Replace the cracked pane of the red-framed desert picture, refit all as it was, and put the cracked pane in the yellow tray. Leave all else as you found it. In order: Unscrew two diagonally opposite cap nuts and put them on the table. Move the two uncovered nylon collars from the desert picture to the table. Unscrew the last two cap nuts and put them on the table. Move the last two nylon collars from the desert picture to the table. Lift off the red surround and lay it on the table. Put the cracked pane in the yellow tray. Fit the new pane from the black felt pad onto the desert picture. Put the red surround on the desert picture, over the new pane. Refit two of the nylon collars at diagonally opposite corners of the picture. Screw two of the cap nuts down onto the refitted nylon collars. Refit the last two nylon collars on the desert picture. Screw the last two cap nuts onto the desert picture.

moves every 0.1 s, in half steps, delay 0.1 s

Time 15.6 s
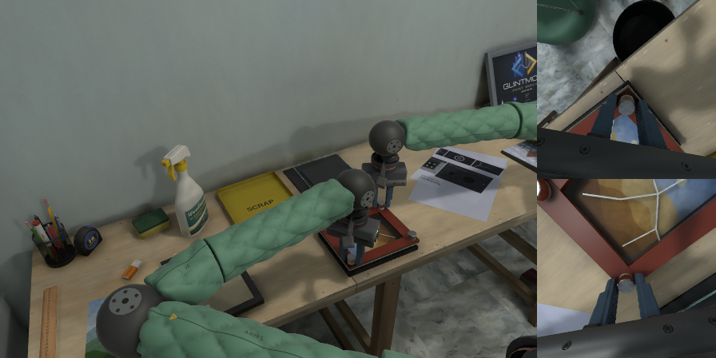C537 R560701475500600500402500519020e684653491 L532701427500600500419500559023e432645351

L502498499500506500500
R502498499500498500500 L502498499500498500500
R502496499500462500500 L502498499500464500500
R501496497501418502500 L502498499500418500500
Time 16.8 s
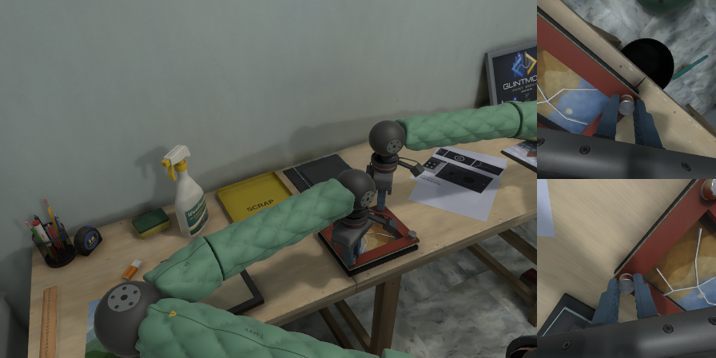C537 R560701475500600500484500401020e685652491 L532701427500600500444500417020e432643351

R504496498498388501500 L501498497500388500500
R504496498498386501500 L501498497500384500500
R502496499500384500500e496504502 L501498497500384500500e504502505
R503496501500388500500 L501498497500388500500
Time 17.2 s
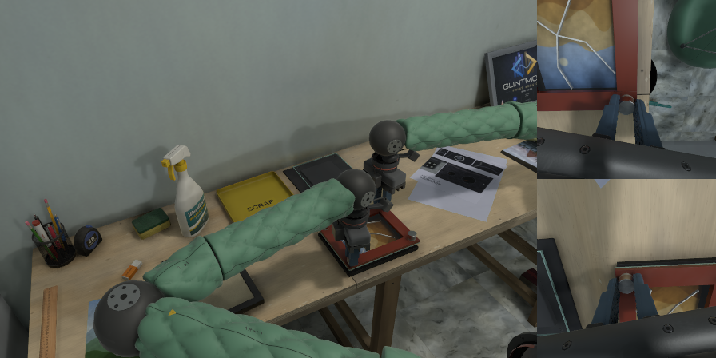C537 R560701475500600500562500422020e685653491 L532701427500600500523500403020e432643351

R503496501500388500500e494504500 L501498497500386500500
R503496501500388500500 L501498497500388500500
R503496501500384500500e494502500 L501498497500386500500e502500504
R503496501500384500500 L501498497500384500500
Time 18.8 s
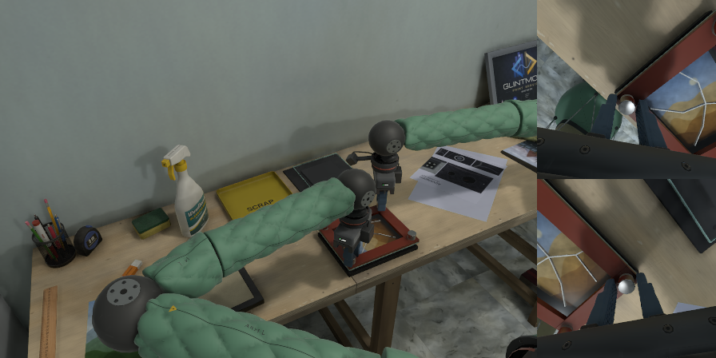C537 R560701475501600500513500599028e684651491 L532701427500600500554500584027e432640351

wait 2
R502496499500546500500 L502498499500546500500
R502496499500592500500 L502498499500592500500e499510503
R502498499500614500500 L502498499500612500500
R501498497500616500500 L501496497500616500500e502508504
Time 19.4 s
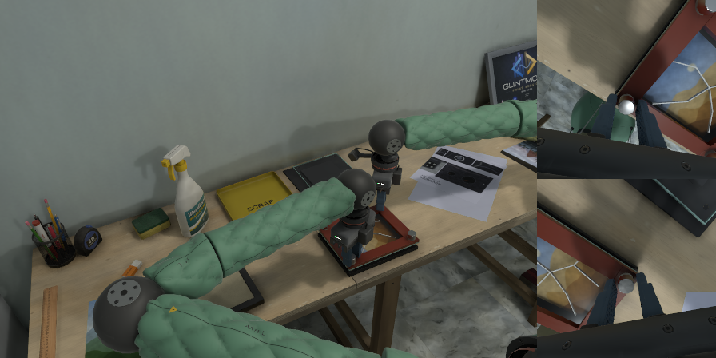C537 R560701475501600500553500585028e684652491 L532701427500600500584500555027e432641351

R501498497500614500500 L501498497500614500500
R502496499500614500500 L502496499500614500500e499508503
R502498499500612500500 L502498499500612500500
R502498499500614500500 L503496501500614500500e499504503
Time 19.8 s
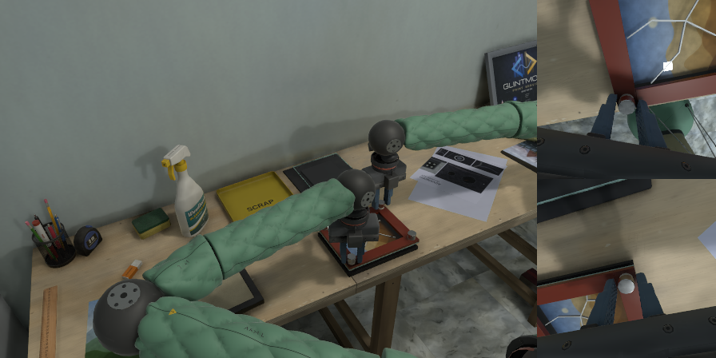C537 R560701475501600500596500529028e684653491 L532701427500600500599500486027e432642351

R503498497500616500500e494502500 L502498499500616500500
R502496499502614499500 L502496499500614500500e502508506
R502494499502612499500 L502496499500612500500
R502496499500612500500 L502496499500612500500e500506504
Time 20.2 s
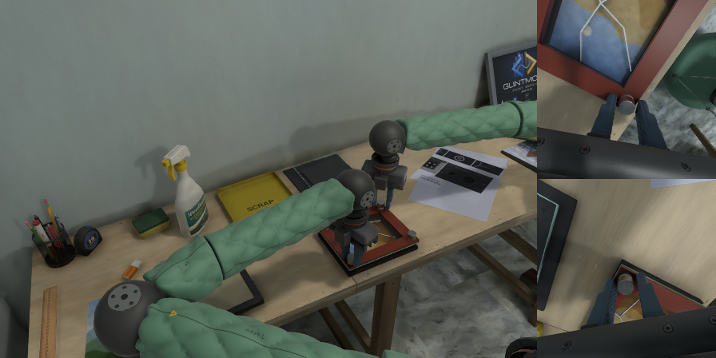C537 R560701475500600500585500448028e685652491 L532701427500600500555500417027e432643351

R504500498500612500500 L503500497500612500500
R502498499500614500500 L502498499501616502500e499506503
R502498499500612500500 L502498499500614500500
R502496499500614500500 L502496499500612500500e502508506
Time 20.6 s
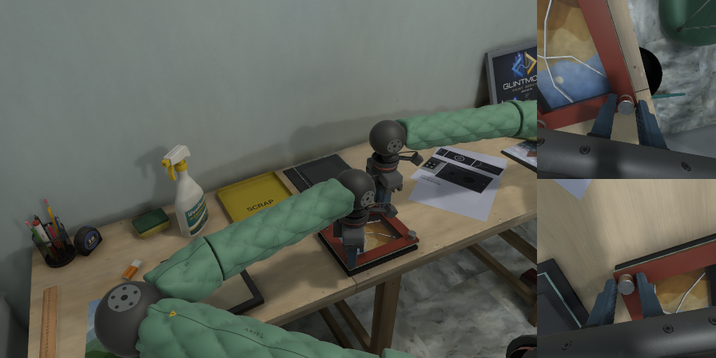C537 R560701475500600500519500402028e685652491 L532701427500600500476500403027e432644351

R502496499500614500500 L502496499502612499500
R501498497500616500500 L504498498502616499500e502508504
R502500499500614500500 L504498498500614500500
R502496499500616500500e496504500 L502496499500616500500e502502504
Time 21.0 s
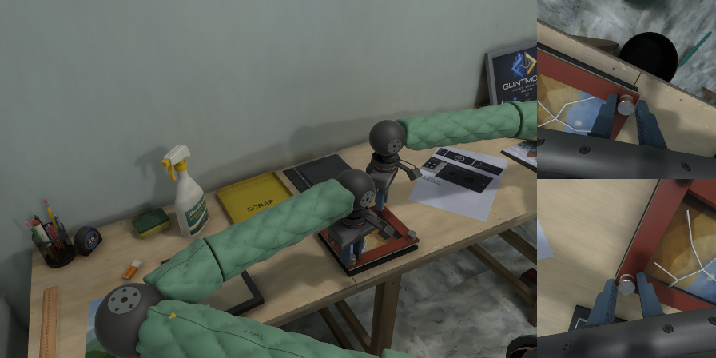C537 R560701475500600500433500426028e685653491 L532701427500600500408500461027e432645351

R502498499500614500500 L502498499500614500500
R502496499500614500500e494500500 L502496499501614502500
R502498499500608500472 L502496499500608500473
R502496499501572502500 L502496499500572500500
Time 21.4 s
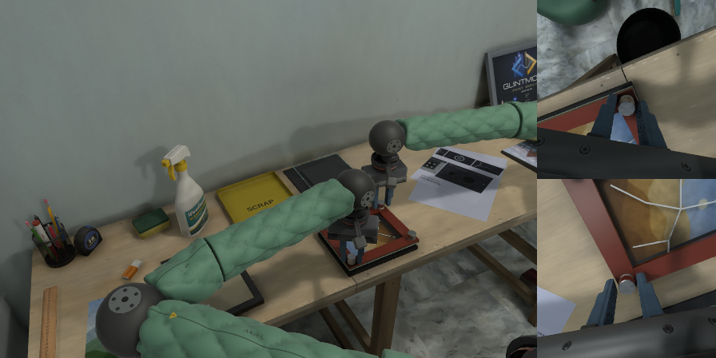C537 R560701475500600500401500490028e684653491 L532701427500600500406500533027e432645352

R501498497501530502500 L502498499500530500500
hold
R502498499500494500500 L502498499500494500500
R501498497500456500500 L502498499500456500500e502498504
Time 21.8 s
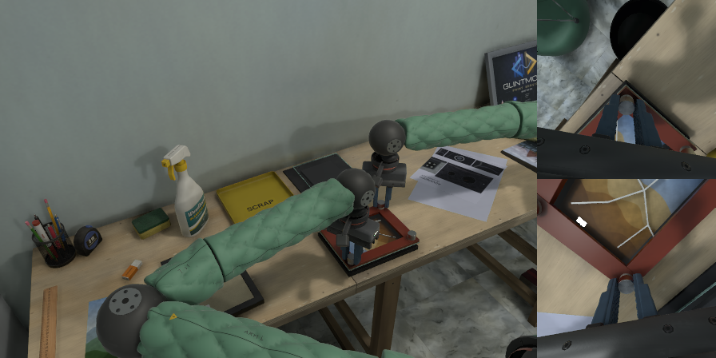C537 R560701475500600500403500523020e685653491 L532701427500600500421500562020e432646351

R501498497501414502500 L502498499500414500500
R501498497501390502500e500506500 L502498499500392500500
R502498499500388500500 L502498499500388500500
R504498498498384501500 L502498499500384500500
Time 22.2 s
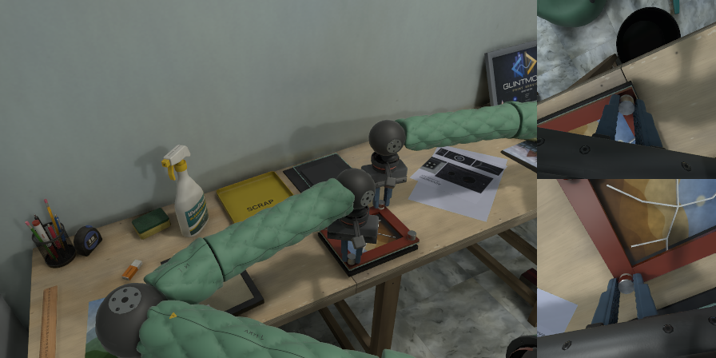C537 R560701475500600500404500473020e684653491 L532701427500600500401500516020e432645351

R501498497498386501500e500506500 L501498497500388500500e503500503
R501498497498386501500 L501498497500388500500
R502498499498384501500 L501498497500386500500
R504498498498384501500e496504502 L501498497500384500500e502504504
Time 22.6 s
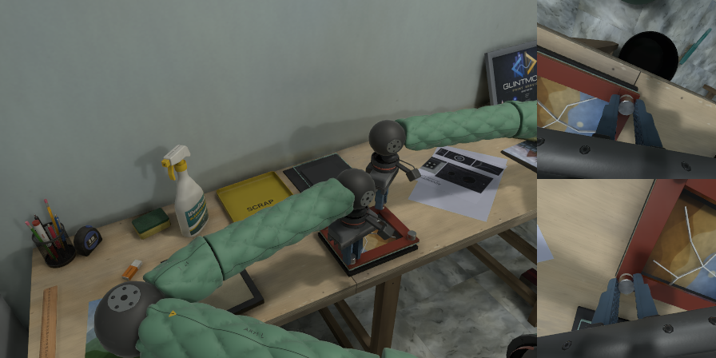C537 R560701475500600500455500411020e684652491 L532701427500600500422500438020e432644351

R504498498498386501500 L501498497500384500500
R504498498498388501500 L501498497500388500500e501498502
R504498498498384501500 L501498497500386500500
R502498499498384501500e494504500 L501498497500384500500
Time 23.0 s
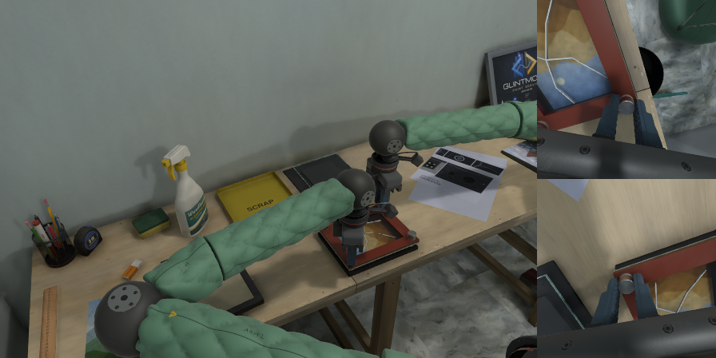C537 R560701475500600500536500407020e685652491 L532701427500600500493500400020e432643351

R502498499500384500500 L501498497500384500500e502500504
R502498499500384500500 L501498497500384500500
R502498499500384500500 L501498497500384500500
R502498499500386500500 L501498497500386500500e502502504
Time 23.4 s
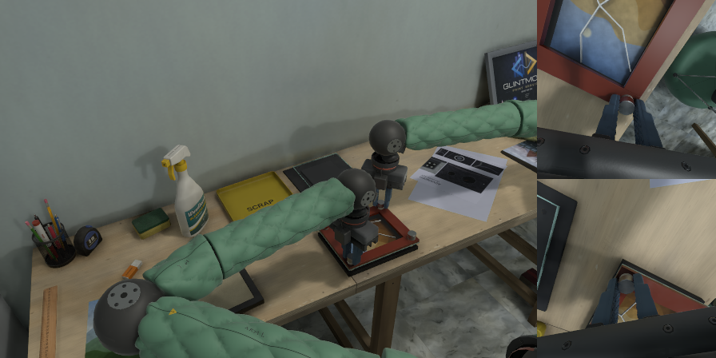C537 R560701475500600500594500465020e685652491 L532701427500600500570500428020e432642351

R502498499500384500500 L501498497500384500500
R504496498500386500500 L503498497500384500500e502500506
R502496499500388500500 L503496497499388498500
R502494499500384500500e496500500 L503494497499386498500e504496505
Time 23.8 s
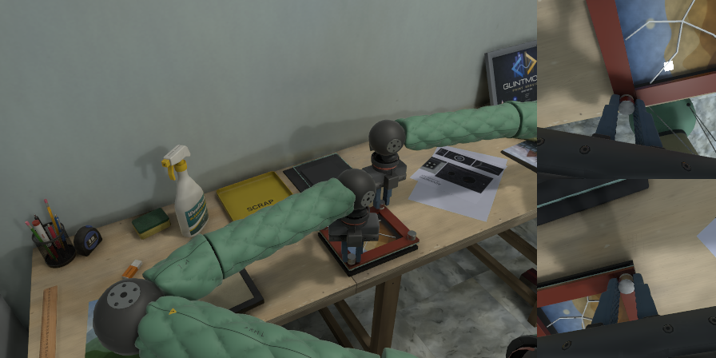C537 R560701475500600500589500545020e684653491 L532701427500600501600500503020e432642351

R502494499500386500500 L501494497500386500500
R502490499501388502500 L501492497500388500500e504492505
R502492499501426502500 L503492497500424500500
R501494497500468500500
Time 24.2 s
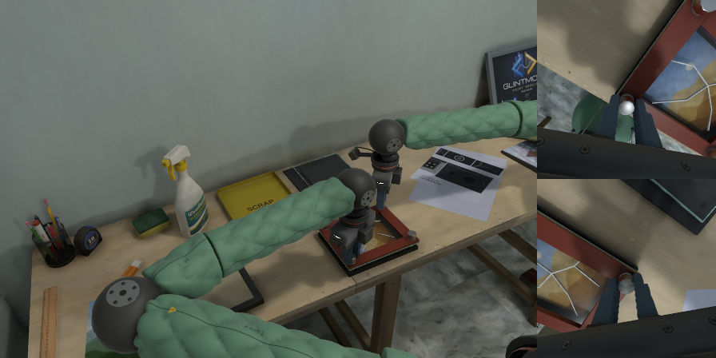C537 R560700475500600500527500596020e684652491 L532701427500600500565500576020e432640351

L502496499500494500500
R502498499
L502496499
R502490499 L502488499
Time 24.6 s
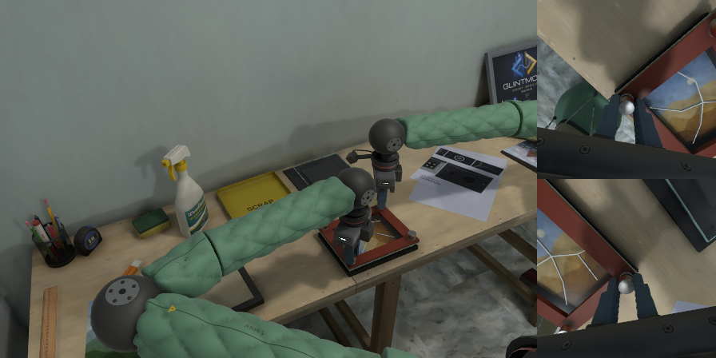C537 R560700475501600500513500599020e684652491 L532700427500600500554500584020e432639351

R504480498 L502480499
R510476503500514500500 L494476496500512500500
R520478507500530500500e517492499 L484480492500530500500
R540490514500550500500e537496496 L463490485500550500500
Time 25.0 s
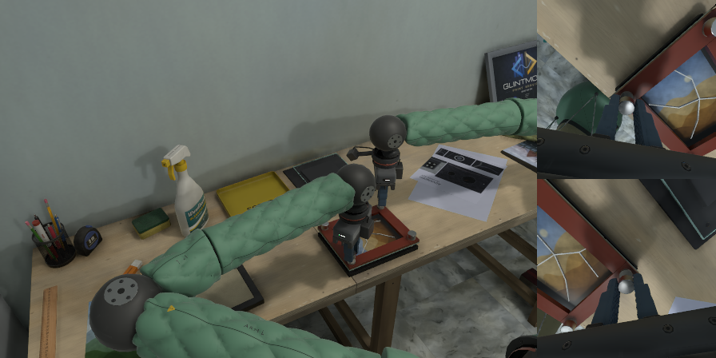C537 R561697475501600500517500599020e685651491 L531697427500600500557500582020e432638350

R559502521500566500500e557506492 L445502477498566501500
R556518520500574500500e553514491 L448518478498576501500
R538528513500576500500 L465530484500578500500
R518542506500578500500 L484540492501578502500e495526487
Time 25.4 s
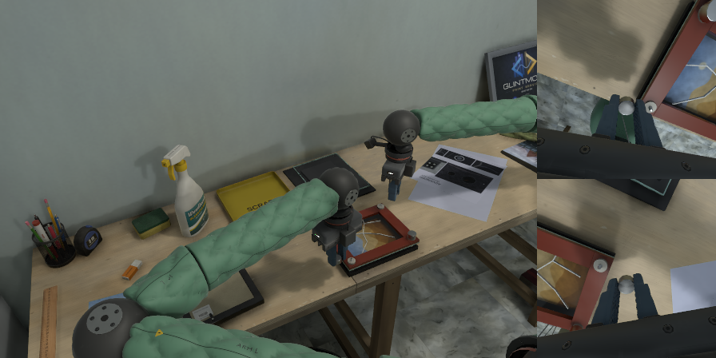C537 R570698479500600500557500582020e696650489 L522698423500600500587500550020e428641339

R507548501500576500500 L495546498501576502500e499524503
R504546498500564500500 L502546499500564500500e501520508
R504538498500548500500 L504538498500550500500e501520508
R502522499500528500500 L504522498500528500500
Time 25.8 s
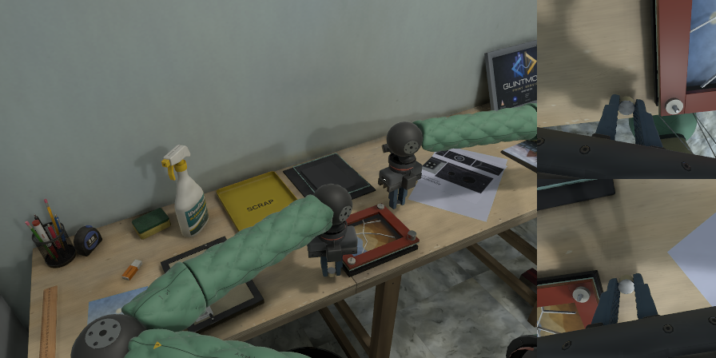C537 R572708480500600500591500541020e698655489 L519708422500600500600500499020e428645336

R502510499 L502512499500510500500
R501506497 L502506499
hold
hold
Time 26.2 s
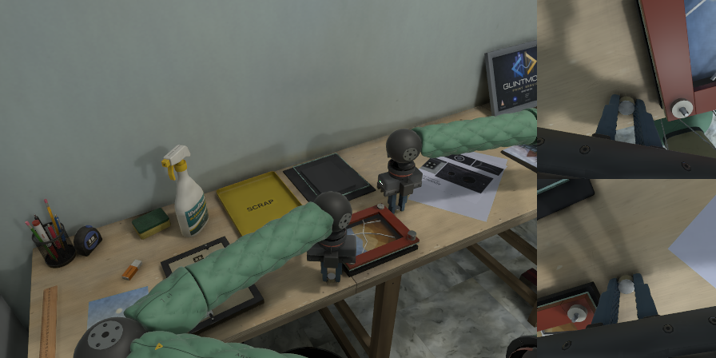C537 R573712480500600500596500530020e698657489 L519712422500600500599500485020e428647337

hold
R502498499500500500513 L502498499500500500513
hold
hold
hold
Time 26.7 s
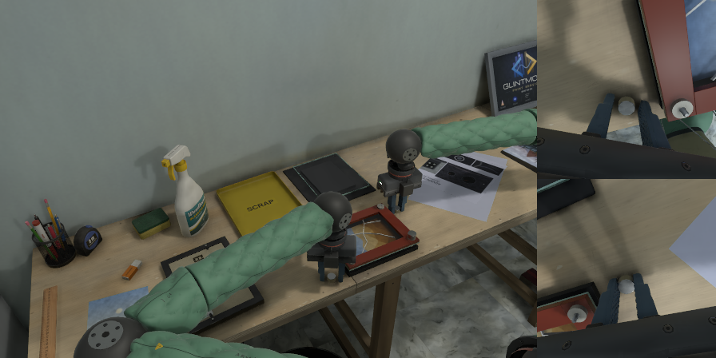C537 R572712480500600500595500530024e698657489 L519712422500600500599500485033e428647337

R502492499 L504492498
R502484499 L504484498
R502468499500508500500 L502468499500508500500
R502446499500528500500 L502444499500528500500
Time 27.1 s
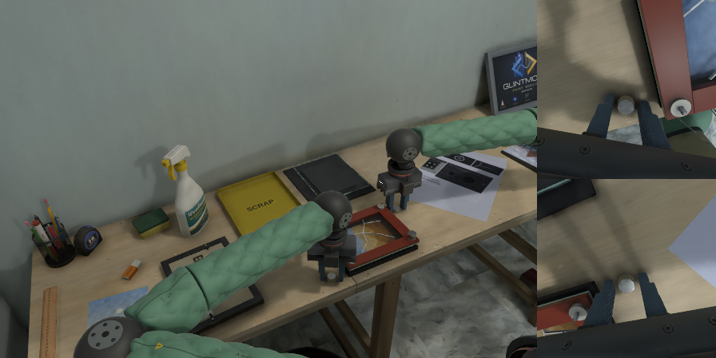C537 R572710480500600500596500529033e698656489 L519710422500600500599500485033e428646337

R498434496500552500500 L504434500501552502500
R489440494500578500500 L515440505501578502500e507476521
R474454489500596500500e464482508 L531456511500596500500e512484540
R453474480500604500500e444488510 L553472519500604500500e517490562
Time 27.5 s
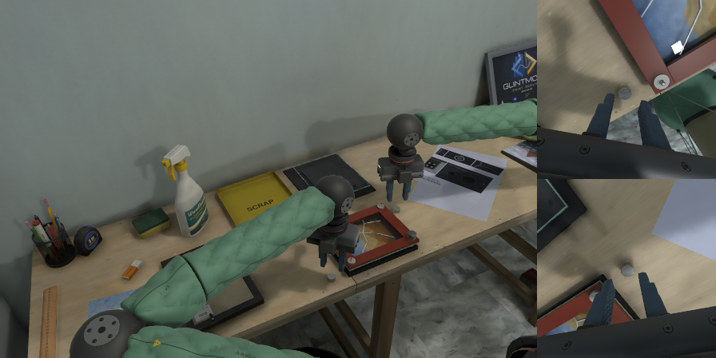C537 R571698479500600500599500485033e695651490 L521698423500600500583500444033e429641340

R443488478500596500500e435494510 L561488522500596500500e521500573
R455500480500578500500 L551498518500578500500e518504560
R476502488500552500500 L530502509500552500500
R491500493500524500500 L515500500500526500500
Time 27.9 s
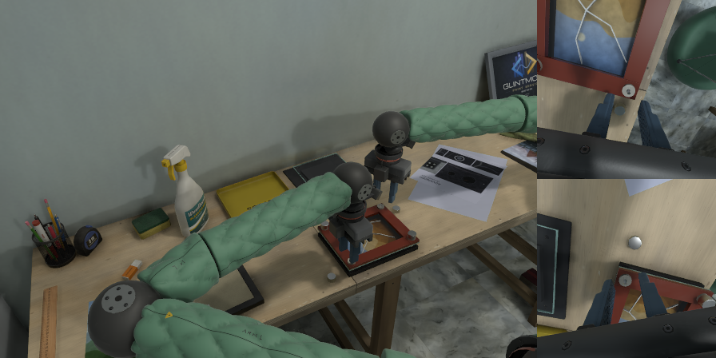C537 R561696476500600500574500433033e686649491 L531696427500600500538500407033e432640350

L506498498
hold
R504498498500500500500
hold
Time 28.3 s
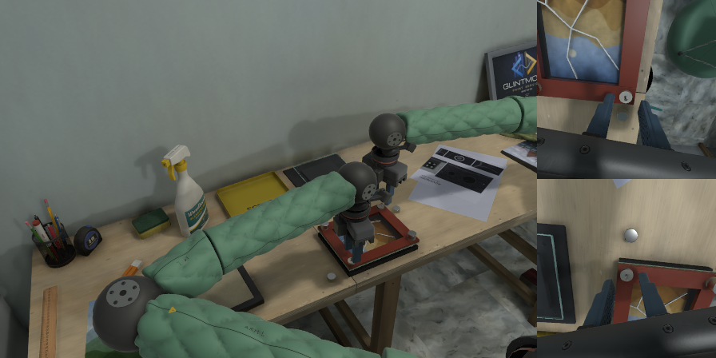C537 R560697475500600500567500426033e684650491 L532697427500600500527500404033e432640352

hold
R502506499 L502506499
R501516497 L502516499
R501522497 L502522499
R502522499 L502522499
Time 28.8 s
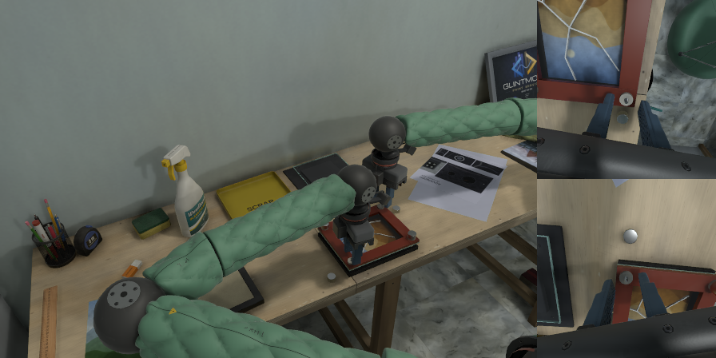C537 R560699475500600499567499426033e684651491 L532699427500600500527500404033e432642352

R502516499 L502516499
R502508499 L501508497
R502502499 L501502497
hold
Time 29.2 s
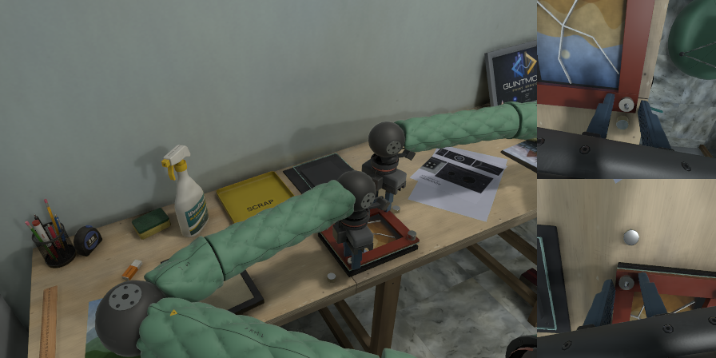C537 R560703475500600500567499426033e684653491 L532703427500600500527500404033e432644352

hold
R502496499501500502467 L502496499500500500467
hold
hold
hold
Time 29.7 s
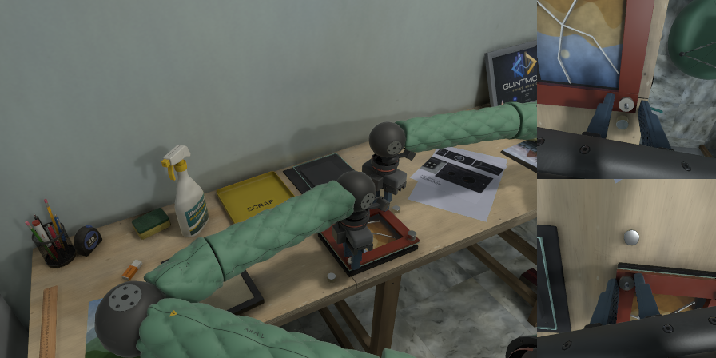C537 R560703475500600500567500426018e685653491 L532703427500600500527500404033e432644351

hold
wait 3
R504494498 L504492498
R504486498500502500500 L504486498500502500500
R502474499500514500500 L502476499500512500500
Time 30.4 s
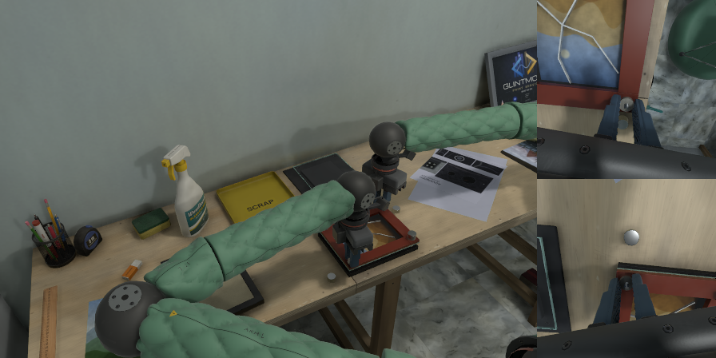C537 R560702475500600500567500426017e685653491 L532702427500600500527500404018e432643352

R504466498500526500500 L500468500500526500500
R515468494500542500500e504486500 L489466505501542502500
R530474490500556500500e521490498 L473474509501556502500
R559490480500562500500e551496492 L444490516500562500500
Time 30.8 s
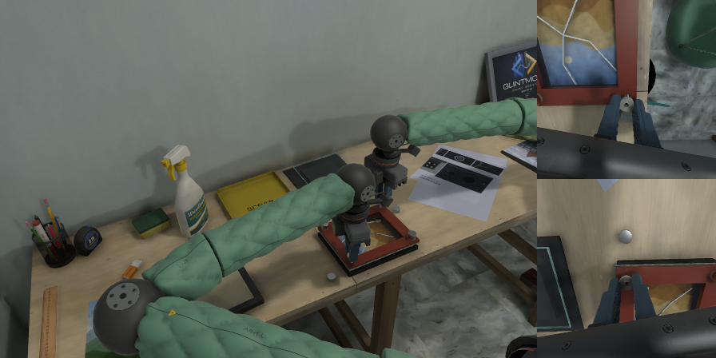C537 R561697475500600500552500415017e686650491 L531697428500600500510500400018e432642351

R580506474500562500500 L421506524500562500500
R569522478499560498500 L433522521500562500500e488520466
R544532486497562499500 L458532513501562502500e492520481
R521546493497562499500 L481544506501564502500e495524493
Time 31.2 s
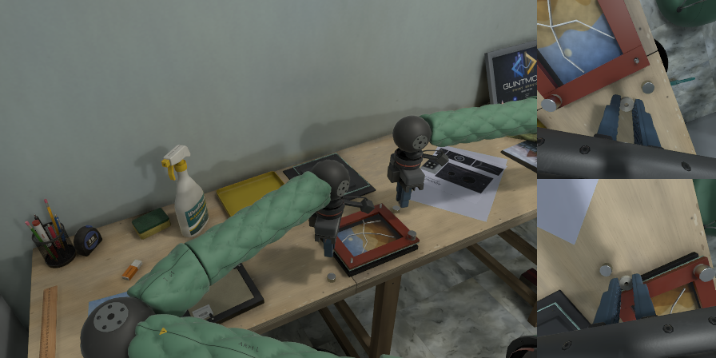C537 R574698471500600501510501401017e698650489 L518698432500600500465500406018e429643343

R507550497500560500500 L494550502500562500500e499530503
R504546498502550499500 L502546499500550500500e500524506
R502536499500536500500 L502536499500536500500
R502520499501520502500 L502520499502520499500
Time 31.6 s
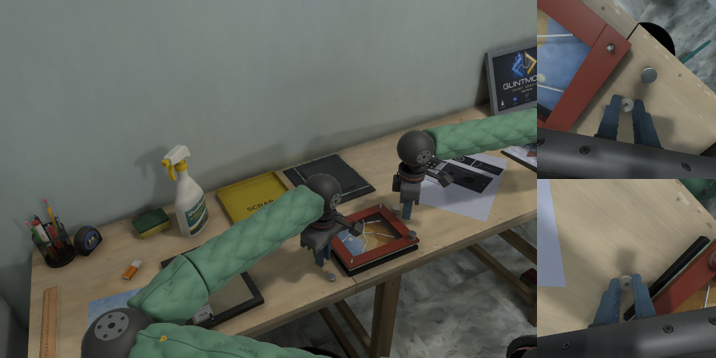C537 R577708470500600500468500405017e701655488 L515708433500600499430500429018e429648341

R501512497 L502510499
R501504497 L504502498
L504500498
hold
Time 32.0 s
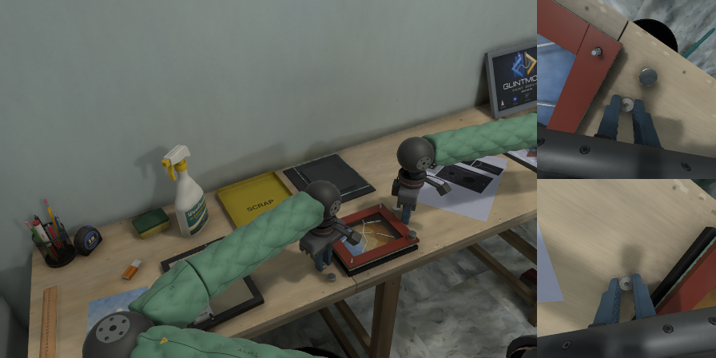C537 R577712470500600500460500408017e701657488 L515712433501600500424501436018e429650341

hold
R502498499500500500516 L501498497500500500515
hold
hold
hold
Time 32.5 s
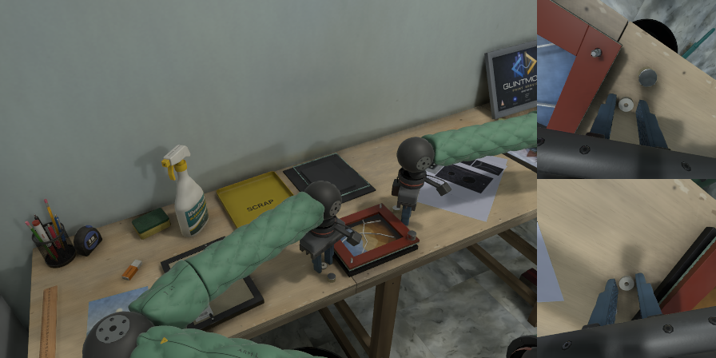C537 R577712470500600500460500408033e701657488 L515712432500600500424501436033e429650341

R502492499 L502492499
R502482499 L502482499
R502462499500508500500 L502462499500508500500
R502440499500524500500 L502440499500524500500
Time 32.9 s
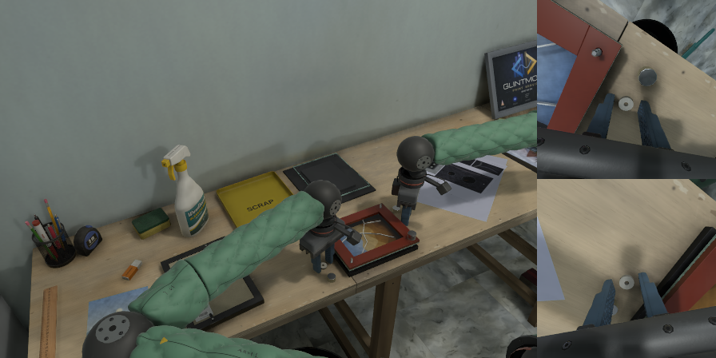C537 R577711470500600500460500408033e701656488 L515711433501600500424501435033e429649341

R501432491500542500500 L503430507501544502500
R498438479500562500500 L505436517501562502500e508476525
R496454458500572500500 L508452540500574500500e513482542
R492468432500578500500 L513468568500578500500e520492565
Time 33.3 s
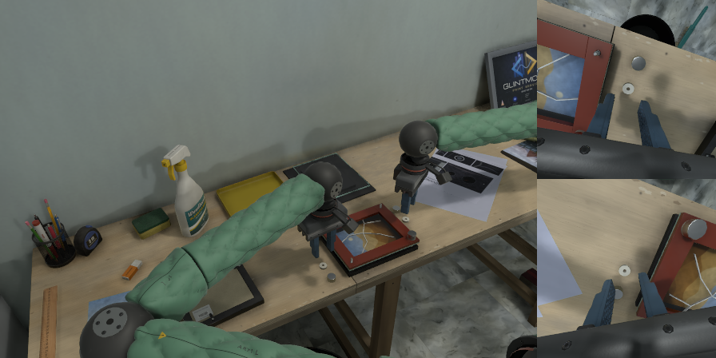C537 R576698468500600500435500424033e700651488 L515698434500600500408500461033e429644343

R488480414500578500500 L518482586498578501500e527498582
R486492408498578501500e451494507 L518492590500578500500e532504584
R490498422498568501500e459494506 L514496576500568500500e529506570
R494500442500556500500 L511500554503556501500e524508553
